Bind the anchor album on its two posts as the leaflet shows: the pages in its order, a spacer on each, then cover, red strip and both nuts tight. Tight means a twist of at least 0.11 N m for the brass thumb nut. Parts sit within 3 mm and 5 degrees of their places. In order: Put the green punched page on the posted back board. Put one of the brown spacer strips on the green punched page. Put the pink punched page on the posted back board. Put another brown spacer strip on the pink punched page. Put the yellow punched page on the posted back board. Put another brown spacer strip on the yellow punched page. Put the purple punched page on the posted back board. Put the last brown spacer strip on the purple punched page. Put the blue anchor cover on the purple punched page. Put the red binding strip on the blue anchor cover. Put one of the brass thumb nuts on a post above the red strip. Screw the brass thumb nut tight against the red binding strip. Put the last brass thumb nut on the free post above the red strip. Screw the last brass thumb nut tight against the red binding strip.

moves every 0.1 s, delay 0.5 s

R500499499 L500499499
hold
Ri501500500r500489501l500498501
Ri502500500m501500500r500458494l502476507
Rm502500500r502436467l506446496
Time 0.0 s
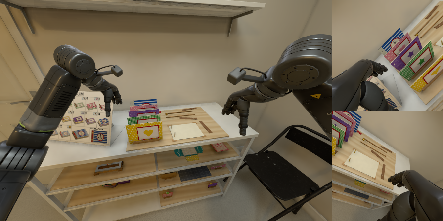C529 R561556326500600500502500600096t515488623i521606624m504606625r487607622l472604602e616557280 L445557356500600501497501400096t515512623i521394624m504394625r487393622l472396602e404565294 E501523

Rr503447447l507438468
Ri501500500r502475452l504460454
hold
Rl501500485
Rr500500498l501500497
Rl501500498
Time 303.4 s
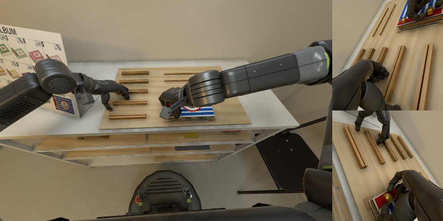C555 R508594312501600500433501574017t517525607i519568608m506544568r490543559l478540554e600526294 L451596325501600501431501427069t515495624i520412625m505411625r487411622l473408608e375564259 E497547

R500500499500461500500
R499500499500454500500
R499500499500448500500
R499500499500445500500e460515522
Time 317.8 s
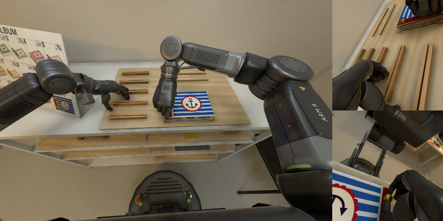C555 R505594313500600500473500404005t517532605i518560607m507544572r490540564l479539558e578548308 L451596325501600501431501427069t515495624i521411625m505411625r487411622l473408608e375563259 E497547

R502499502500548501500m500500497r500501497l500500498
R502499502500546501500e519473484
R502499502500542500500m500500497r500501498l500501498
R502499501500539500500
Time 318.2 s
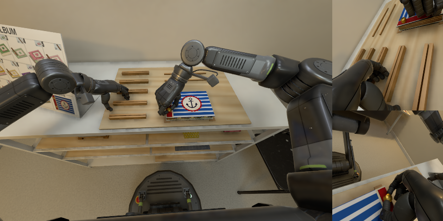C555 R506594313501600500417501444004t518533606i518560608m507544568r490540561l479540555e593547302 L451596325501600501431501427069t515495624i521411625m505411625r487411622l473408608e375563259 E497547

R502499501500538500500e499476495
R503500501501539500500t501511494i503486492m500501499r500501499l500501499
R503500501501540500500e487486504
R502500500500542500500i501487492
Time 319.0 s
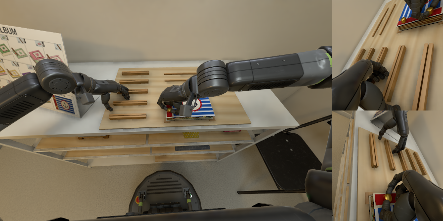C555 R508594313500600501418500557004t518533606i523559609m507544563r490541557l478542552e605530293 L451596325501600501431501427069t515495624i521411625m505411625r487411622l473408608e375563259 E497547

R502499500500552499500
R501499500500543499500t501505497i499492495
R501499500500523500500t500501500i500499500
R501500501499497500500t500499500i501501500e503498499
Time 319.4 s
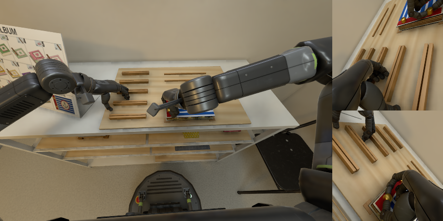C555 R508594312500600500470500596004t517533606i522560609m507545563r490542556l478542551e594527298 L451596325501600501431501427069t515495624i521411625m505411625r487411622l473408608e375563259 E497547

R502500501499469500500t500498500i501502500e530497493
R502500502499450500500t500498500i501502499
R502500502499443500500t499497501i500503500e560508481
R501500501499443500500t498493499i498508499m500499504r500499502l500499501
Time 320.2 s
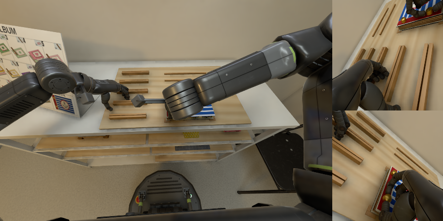C555 R508593312500600500489500599008t518530607i522562609m507545562r490543556l478542551e583524302 L451596325501600501431501427069t515495624i521411625m505411625r487411622l473408608e375563259 E497547

R499499500499462501500
R498496501500463502500r500500504l500500502
R498498500500463502500i499499500e503530506
R499499499500463501500e497541511
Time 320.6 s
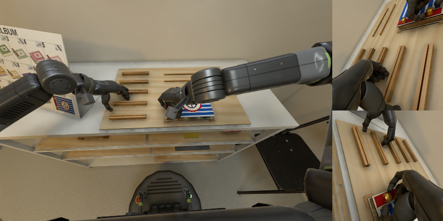C555 R508595313502600500426501567018t516523606i519569608m507543570r490541561l478541555e601527295 L451597325501600501431501427069t515495624i521411625m505411625r487411622l473408608e375564259 E497547

R500500499500459500500l500499501
R499500500500453500500
R499499500500448500500
R499499499500444500500e461514521
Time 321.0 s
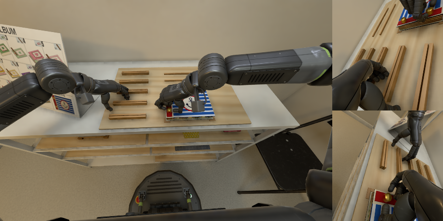C555 R508593313501600501402501520016t517525606i518569608m507544574r490540565l478540558e605529292 L451596325501600501431501427069t515495624i521411625m505411625r487411622l473408608e375563259 E497547

R499500498500442500500l501500500
R499500498500442500500e450503519
R500500498500450499500
R501499499500471499500
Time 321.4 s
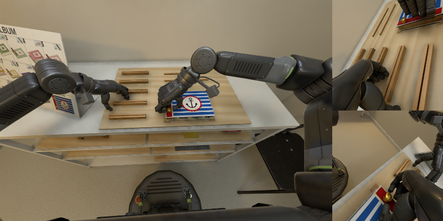C555 R507594314500600500408500460015t517526606i517568608m507544574r490540566l478539559e601543298 L451596325501600501431501427069t515495624i521412625m505411625r487411622l473408608e375563259 E497547

R501499499m500500501
hold
R501499499501500500500
hold
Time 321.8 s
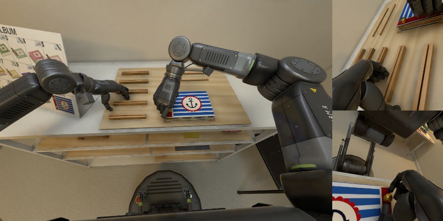C555 R506594313499600500465499406015t517526606i517568608m507544574r490540566l479539559e584548306 L451596325501600501431501427069t515495624i521412625m505411625r487411622l473408608e375563259 E497547

Rt500501500i500498500
R500500500t501505500i501495500
hold
R500500500i501495500
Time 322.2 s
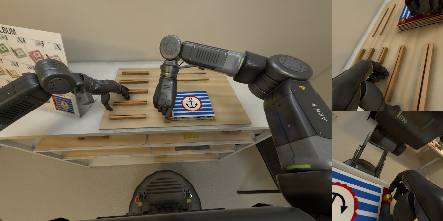C555 R506593312500600499480499402015t517526606i517568608m507544574r490540566l479539559e577548308 L451596325501600501431501427069t515495624i521411625m505411625r487411622l473408608e375563259 E497547

Ri500495500
Rt500501500i500495500
Rt500502500i499500500
Rt500503500i500501499
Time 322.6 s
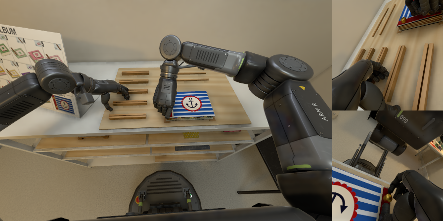C555 R505594313499600500480500402012t517528606i518565608m507544575r490540566l479539559e578548308 L451596325501600501431501427069t515495624i521411625m505411625r487411622l473408608e375563259 E497547

Rt500503498i501495497m500500499
Rt501507496i502489495m500500497r500500497l500500498
Rt501512494i503485493
Rm500500497l501500497
R501499500500503500500t501513494i502486493m500500497r500500497l501501497
R501499501500518500500m500500497
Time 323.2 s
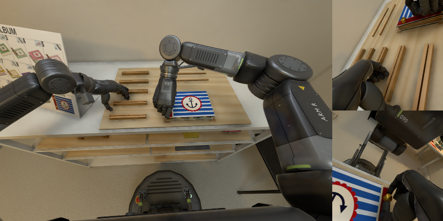C555 R505594313500600500480500402006t517532607i518562608m507544575r490540566l479539559e577548308 L451596325501600501431501427069t515495624i521411625m505411625r487411622l473408608e375563259 E497547

R501499501500537500500m500500497r500500497l500500498e531497491
R501499502500549500500m500500497r500500497l500500498
R501499502500551500500
R502499502501552500500i503485492m500500497r499501497l500501498e542490480
R502499502501553501500
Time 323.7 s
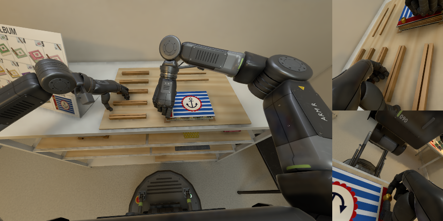C555 R505594313500600500479500402004t517533606i518560608m507544571r491540562l479539556e578548308 L451596325501600501431501427069t515495624i521411625m505411625r487411622l473408608e375563259 E497547

R502499501501550501500m500500497l500501498
R502499500500546501500e522475483
R502499500500543501500m500501498r500501499l500501499
R502499500500540501500e507470489
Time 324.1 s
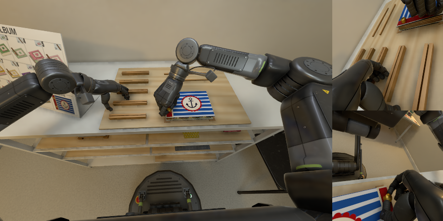C555 R506594313500600500428500431004t518533606i518560608m507544567r491540559l479540554e592547303 L451596325501600501431501427069t515495624i521411625m505411625r487411622l473408608e375563259 E497547

R502499500500538500500
R502499500500538500500t502512494i501486492r500502499e494477497
R502499500500539500500
R502499500500541500500
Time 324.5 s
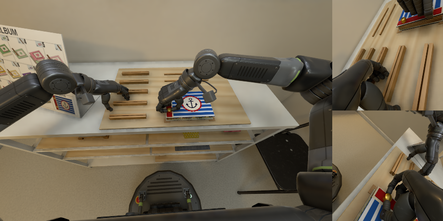C555 R507594314500600501400500493004t517533606i520560608m507544564r490541557l478541552e604540295 L451596325501600501431501427069t515495624i521411625m505411625r487411622l473408608e375563259 E497547

R502499500500545500500e474491514
R502499500500549500500
R501499499500552500500e452489519
R501499499500552500500
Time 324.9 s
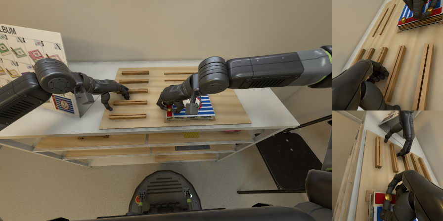C555 R508593313500600500412500547005t517533606i519560608m507545563r490542556l478542551e605529292 L451596325501600501431501427069t515495624i521411625m505411625r487411622l473408608e375563259 E497547

R501499499500552500500e446491516
R501500499500549500500t501509496i502490495
R501499500500531499500t500503498i500497498
R501500500499509499500t500500499i500501500
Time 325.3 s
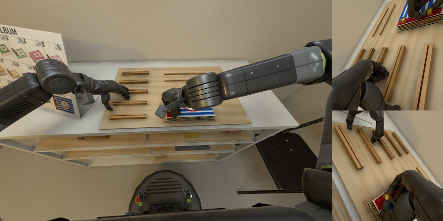C555 R508594312500600500455500589005t518533606i518560608m507545563r490543556l478542551e596526297 L451596325501600501431501427069t515495624i521411625m505411625r487411622l473408608e375563259 E497547

R501500501499479500500t500499500e519499495
R501500501499456500500t500498500i500502500
R501500501499443500500t500497500i500502500e558506484
R501499501499441500500t499494499i499507499m500500502r500499501l500499501
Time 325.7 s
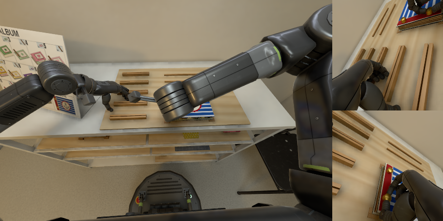C555 R508595312500600501526499597005t518532607i518559608m507545563r490543556l478542551e575524305 L451597325501600501431501427069t515495624i521411625m505411625r487411622l473408608e375564259 E497547

R500499500500444500500t498492500i499507499m500499506r500499502l501498503e552510479
R500500500500449501500t498495500m500498507r500498506l501498505e539504479
R499500500499454501500t499500500m500499507r500499504
R499499500499458501500m500500506r500498506
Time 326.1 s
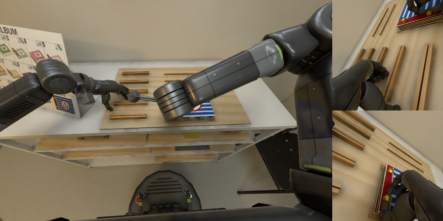C555 R508594311500600501507499600008t519531607i518561609m507545563r490543556l478542551e580523303 L451596325501600501431501427069t515495624i521411625m505411625r487411622l473408608e375563259 E497547

R499499499499461501500r500499505l500500502
R499498500500463502500
R498498500500463502500l500500502e506531505
R499499500500462501500r500500501l500500502e503548510
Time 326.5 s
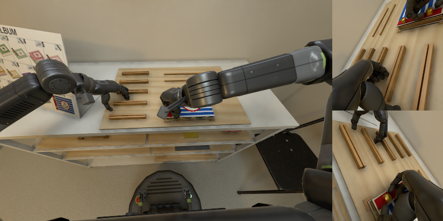C555 R508594313502600501436501577018t517523607i517568608m507544568r490542558l479540554e599526295 L451597325501600501431501427069t515495624i521411625m505411625r487411622l473408608e375564259 E497547

R500500499500460500500e495552513
R500499499500452500500
R499500498500445500500
R498499499500442500500
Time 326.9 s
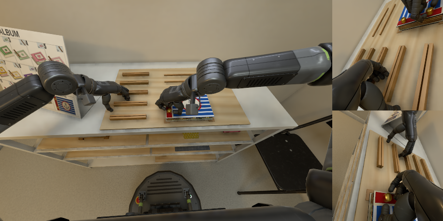C555 R508595314501600500405501531016t517525606i517569608m507544574r490540565l479539557e604529293 L451597325501600501431501427069t515495624i521411625m505411625r487411622l473408608e375564259 E497547

R499500499500441500500
R499500498500441500500e450499519
R500500498500447499500
R500498499501469499500e472491508
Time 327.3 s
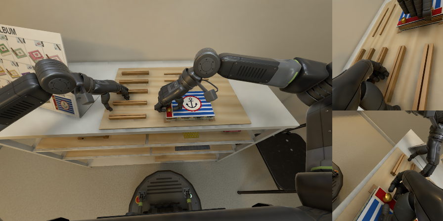C555 R507594313501600501404501473016t517525606i517569608m507544574r490540566l478539559e602546297 L451596325501600501431501427069t515496624i521412625m505412625r487411622l473408608e374563259 E497547

hold
hold
R501500500500500499500
hold
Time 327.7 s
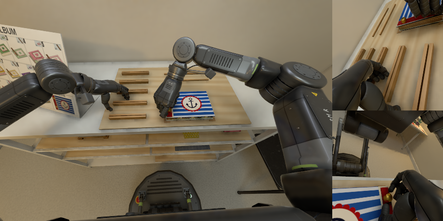C555 R506594313499600500455499411016t517525606i517569608m507544574r490540566l478539559e584551306 L451596325501600501431501427069t515496624i521412625m505412625r487411622l473408608e375563259 E497547

hold
Rt500501500i500499500
Rt501507500i501494500
Rt501508500
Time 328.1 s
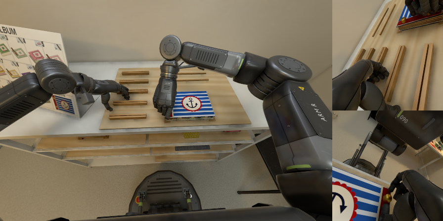C555 R505594313499600500480500402016t517525606i517569608m507544574r490540566l478539559e577549308 L451596325501600501431501427069t515495624i521411625m505411625r487411622l473408608e375563259 E497547

R501499499t501504499i501496499m500500499r500500499
Rt500499500i500498500m499500501r500500501
Rt499495500i500496500
Ri500496501r500500501
Rt500501499i500499499
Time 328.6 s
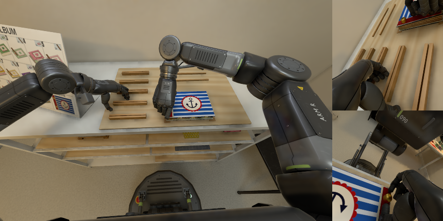C555 R505594313500600500480500402014t517527606i517567608m507544574r490540566l478539559e577548308 L451596325501600501431501427069t515495624i521411625m505411625r487411622l473408608e375563259 E497547

Rt501508498i501495497m500500498r500500497l501500499
Rt502514495i502490494m500500497l501500497
Rt501513495i502488494r500500497
Rt501512495i502488494m500500497r500500497
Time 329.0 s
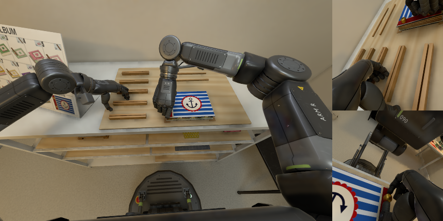C555 R505594313500600500480500402009t517529606i518563608m506543574r490540566l478539559e577548308 L451596325501600501431501427069t515495624i521411625m505411625r487411622l473408608e375563259 E497547

Rm500500497r500500497l501500498
R500500499500501500500t501507497i502491496m500500497r500500497l501501498
R500500499500502500500t501504498i501494497m500500497r500500497l500501498
R500500500500516500500m500500497r500500497l500500498
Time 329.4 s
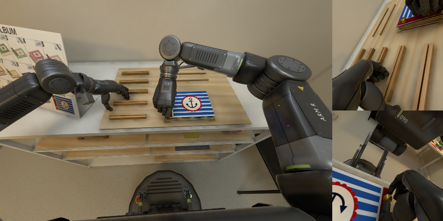C555 R505594313500600500480500402005t517532605i518561607m506543573r490540564l479539558e577548308 L451596325501600501431501427069t515495624i521411625m505411625r487411622l473408608e375563259 E497547

R500500500501535500500t501506497i501493496m501500497l500500498
R501500501501548501500i501493497m501500497r500501498l500500498e542498486
R502500501500551501500m500500497l500501498
R502500501500551501500t500507497i501492497m500501498r499501498e541491481
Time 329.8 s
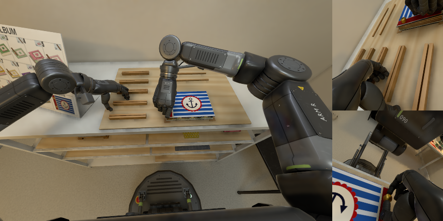C555 R505594313500600500480500402005t517533606i518561607m506543569r490540561l479540555e577548308 L451596325501600501431501427069t515495624i521411625m505411625r487411622l473408608e375563259 E497547

R502500501500551500500t501508496i502490495r499501499l500501499
R502500501500549500500t500509496i502489495m500501499
R502499501500547501500t501511495i502488494r500502499e523478483
R502499501501543501500t501512494i503487493l500501500e517470485
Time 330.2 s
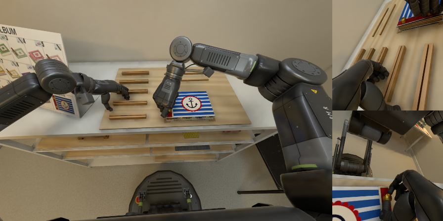C555 R506594313500600501442501418005t518533606i518561607m507543565r491540558l479540553e587549305 L451596325501600501431501427069t515495624i521411625m505411625r487411622l473408608e375563259 E497547

R502500501501541500500
R502500501500539500500
R502500500500539500500e495479498
R502500500500540500500
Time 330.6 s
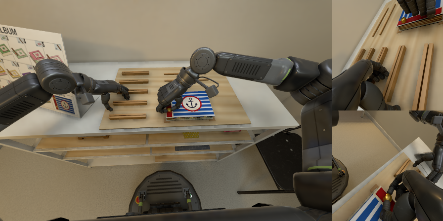C555 R507594314501600500403501477005t518533606i518561607m507544563r490541557l478541551e602544297 L451596325501600501431501427069t515495624i521411625m505411625r487411622l473408608e375563259 E497547

R502500499500541500500
R501500499500545500500e474493515
R501499499499549500500
R501499500500551500500e453488520
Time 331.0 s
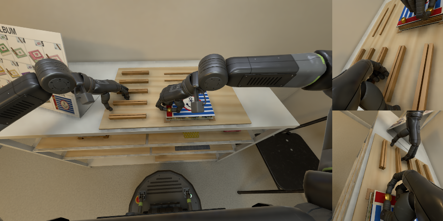C555 R508594313500600501406500534004t517533606i522560607m506545563r490543556l478542551e606533293 L451596325501600501431501427069t515495624i521411625m505411625r487411622l473408608e375563259 E497547

R501499500500552500500
R501499500500553499500t504511495e444491517
R501500500499549499500t503509496i499489494
R501500500500532499500t501503499i499497499
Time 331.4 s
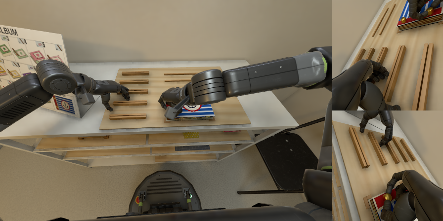C555 R508594312500600501441500580004t516534605i522560607m506545563r490543556l478542551e600529296 L451596325501600501431501427069t515495624i521411625m505411625r487411622l473408608e375564259 E497547

R501500501500509500500t499500500i500501500
R501500501499479500500t500499499i501502500e519498495
R501501502498456500500t500498499i501502500
R502500502499444500500t500497500i501503500e559507483
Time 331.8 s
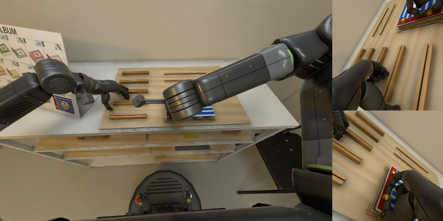C555 R508594311500600500509500600004t516533606i522560608m506545563r490543556l478542551e580525304 L451596325501600501431501427069t515495624i521411625m505411625r487411622l473408608e375563259 E497547

R502500501499441500500t499494500i500506500m500500502r500499501l500499501
R500499500500445500500t499494501i498506500m500499506r500497503l500500503e552508478
R499499500500449501500t500496500i496504500r500498506l500499504e538500479
R499498500500453501500m500500506l501498506
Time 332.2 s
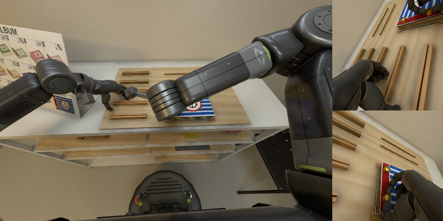C555 R508594311500600501525499597006t516532606i521561608m506545563r490543556l478542551e576525305 L451596325501600501431501427069t515495624i521411625m505411625r487411622l473408608e375563259 E497547

R500499500499457501500m500500506r500500503
R499498501500461501500i499500500r500500502l500499502
R499499501500463502500i499500500r500500502l500500502
R499498500500463502500r500500502e503525504
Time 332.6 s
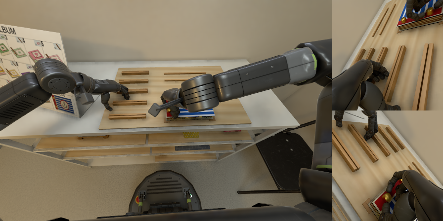C555 R508594312501600500450501587014t516526606i521567608m506544565r490542557l478542552e597528297 L451596325501600501431501427069t515496624i521412625m505411625r487411622l473408608e374563259 E497547

R499499500500464501500m500500501r500500502e498536509
R499499499500462500500r500500502
R499500499500456500500r500500502l501499501
R499499499500450500500
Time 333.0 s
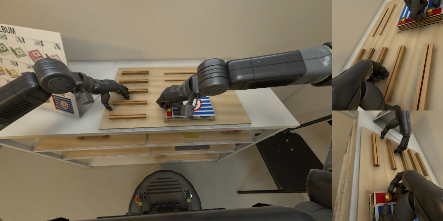C555 R508594313501600501407501537016t517525606i518568608m506544573r490540563l478540557e605530292 L451596325501600501431501427069t515495624i521412625m505411625r487411622l473408608e375563259 E497547

R499500498500445500500
R499499498500442500500
R499499498500442500500e451505520
R499499498500443500500
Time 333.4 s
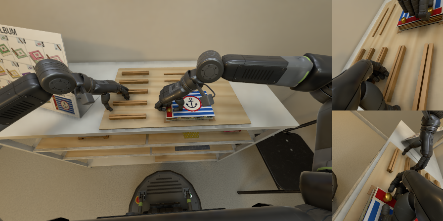C555 R507594313500600500400500492016t517525606i517568608m506544574r490540565l478540559e604540295 L451596325501600501431501427069t515496624i521412625m505411625r487411622l473408608e375563259 E497547

R500499499500462499500
R501500500501484499500
R502500500
hold
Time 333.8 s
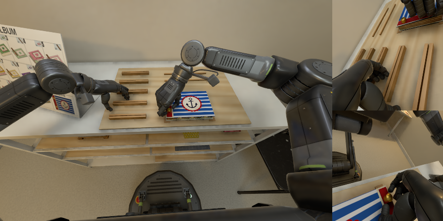C555 R506594313500600500432500427016t517525606i517568608m506544574r490540566l479539560e591548303 L451596325501600501431501427069t515496624i521412625m505411625r487411622l473408608e375563259 E497547

hold
Rt501505500i501495500
R500499500
Ri501495500
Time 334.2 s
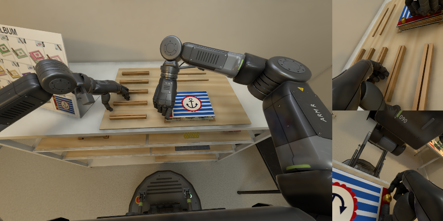C555 R506594313499600499480499402016t517525606i517568608m506544574r490540566l479539560e578549308 L451596325501600501431501427069t515495624i521411625m505411625r487411622l473408608e375563259 E497547

Rt500502500i500496500
Rt500502500
Rt500502500
Rt500503500i500500499
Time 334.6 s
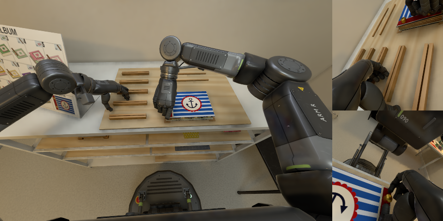C555 R506594313500600500480500402013t517527606i518566608m506544574r490540566l479539560e578549308 L451596325501600501431501427069t515495624i521411625m505411625r487411622l473408608e375563259 E497547

Rt501502499i501496498m500500499r500500499l500500499
Rt501506497i502492496m500500497r500500497l500500497
Rt501508495i502489495
Rt501512494i502486493m500500497r500500497l501500497
Rt502515492i503484491m500500497r500500497l501501497
R500499501500509500500t502517491i504482490m500500497
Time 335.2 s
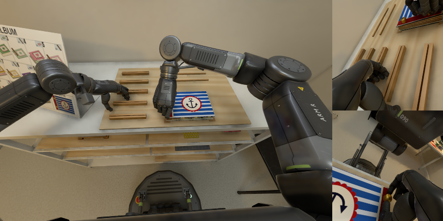C555 R505594313500600500480500402006t517532607i518562608m506544574r490540566l479539560e577549308 L451596325501600501431501427069t515495624i521411625m505411625r487411622l473408608e375563259 E497547

R500500501500526500500t502518491m500500497r500500497l500500498e522498494
R501500501500540500500m500500497r500500497l500500498
R501500502500547500500m500500497l500500498
R501500502500548501500e539495484
R501500502500547501500m500500497r500501498l500501498
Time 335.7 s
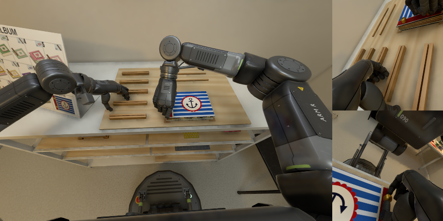C555 R505594313500600500480500402005t518532606i518560607m507544570r490540562l479539556e577549308 L451596325501600501431501427069t515495624i521411625m505411625r487411622l473408608e375563259 E497547

R502500503500547501500
R502500503500548500500e531483481
R502500503501547500500m500501499r499501499l500501499
R502500502501544500500
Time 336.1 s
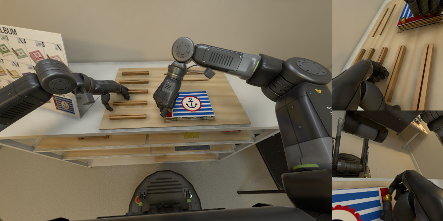C555 R506594313501600500438500422004t517533606i518560608m507544566r490540559l479540553e588548304 L451596325501600501431501427069t515495624i521411625m505411625r487411622l473408608e375563259 E497547

R502500502500538501500
R502500502500524501500r500502499
hold
R501500502
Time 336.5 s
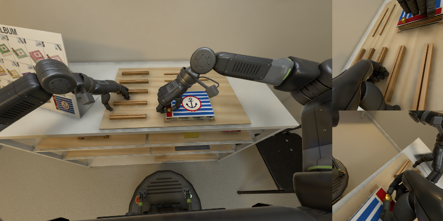C555 R507594313501600500401501485004t517533606i518560608m507544564r491541557l479541551e604541296 L451596325501600501431501427069t515495624i520411625m505411625r487411622l473408608e375563259 E497547

hold
hold
R502500502500510500500
R502501501500525500500
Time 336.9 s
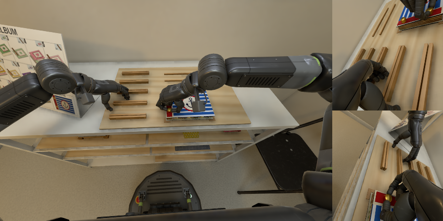C555 R507594313500600500403500526005t517533606i518560608m507545563r490542556l478541551e606536293 L451596325501600501431501427069t515495624i520411625m505411625r487411622l473408608e375563259 E497547

R503501501500537499500
R503501501500543500500
R503501501500546500500
R503501501500548500500
R503501501500548500500
